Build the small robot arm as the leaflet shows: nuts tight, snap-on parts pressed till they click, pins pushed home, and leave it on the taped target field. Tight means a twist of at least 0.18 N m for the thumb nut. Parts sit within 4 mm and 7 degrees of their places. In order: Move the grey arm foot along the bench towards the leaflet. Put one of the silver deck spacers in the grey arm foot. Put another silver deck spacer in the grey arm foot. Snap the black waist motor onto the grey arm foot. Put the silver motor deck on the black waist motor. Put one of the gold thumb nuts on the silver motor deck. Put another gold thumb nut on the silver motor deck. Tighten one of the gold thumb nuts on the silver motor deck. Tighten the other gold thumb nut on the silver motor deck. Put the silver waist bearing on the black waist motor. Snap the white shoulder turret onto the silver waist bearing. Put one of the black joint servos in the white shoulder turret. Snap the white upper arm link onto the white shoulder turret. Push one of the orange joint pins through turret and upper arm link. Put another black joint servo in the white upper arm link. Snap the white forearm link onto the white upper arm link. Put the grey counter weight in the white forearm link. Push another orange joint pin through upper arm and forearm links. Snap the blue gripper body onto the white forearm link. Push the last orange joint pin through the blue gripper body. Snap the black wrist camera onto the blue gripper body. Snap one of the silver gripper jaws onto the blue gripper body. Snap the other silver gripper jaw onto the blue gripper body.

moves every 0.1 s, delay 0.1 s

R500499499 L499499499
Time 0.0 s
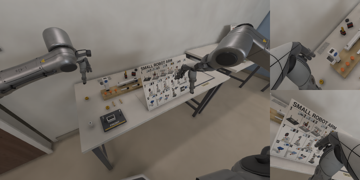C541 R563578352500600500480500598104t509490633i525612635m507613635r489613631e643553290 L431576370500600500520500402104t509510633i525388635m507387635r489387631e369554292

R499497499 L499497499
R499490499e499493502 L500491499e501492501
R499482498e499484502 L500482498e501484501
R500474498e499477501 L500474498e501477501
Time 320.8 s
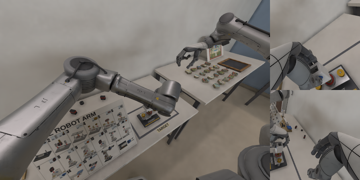C541 R575571391477596485407482531038t514523634i525578635m507577636r489543572e629537309 L524619354498600502553503415031t515473634i525426635m507425635r489453560e453546322

L499506498t503466488
L499506499t503466488i499517495
L499505499t503466488
L500504499t503466488
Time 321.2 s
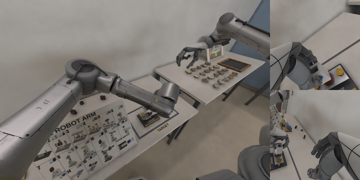C541 R575571391477596485407482531038t514523634i525578635m507577636r489543572e629537309 L524622353498600502553503416031t515473634i525426635m507425635r489453560e453548322

L500502499t503466488
Lt503466488
Lt503466488
L499499498t503466488
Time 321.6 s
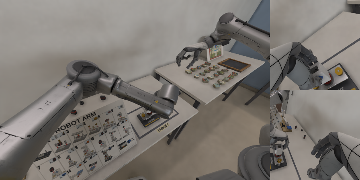C541 R575571391477596485407482531038t514523634i525578635m507577636r489543572e629537309 L524623354498600502553503415031t515473634i526426635m507425635r489453560e453549322

L499500498t503466488
L499504499t503466488
L499508499t503466488
L499509499500499500500t503466488
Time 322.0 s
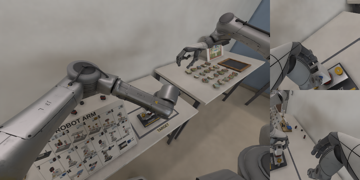C541 R575571391477596485407482531038t514523634i525578635m507577636r489543572e629537309 L524624354498600502553503415031t515473634i526426635m507425635r489453560e453549322

L500508499t503466488
L500506499t503466488
L500506499t503466488
L499505498t503466488
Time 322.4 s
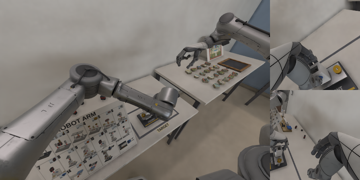C541 R575571391477596485407482531038t514523634i525578635m507577636r489543572e629537309 L524628354498600502554503416031t515473634i526426635m507425635r489453560e454552322

L499507499t503466488
L499507499t503466488
Lt503466488
L500504499t504466488
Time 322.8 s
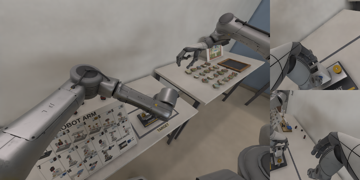C541 R575571391477596486407482531038t514523634i525578635m507577636r489543572e629537309 L524628354498600502554503416031t515473634i526426635m507425635r489453560e454553323

L500501499t504466488
L500498499t504466488
L500495499t504466488
Lt504466487e503496500
